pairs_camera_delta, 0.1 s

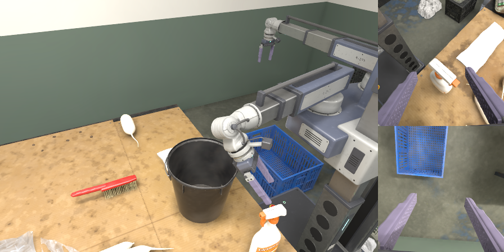R 522 -459 1739, 0 81 59, -91 24 -34, 80. L 238 189 757, 58 77 25, -34 51 -79, 80. Camera 1705, 0 -81 -59

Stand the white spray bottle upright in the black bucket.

R: position x=+0 y=+0 z=+0 | L: position x=+35 y=+0 z=-25 rotation rx=+0.6 ry=+1.7 rz=-6.1 grip=+1
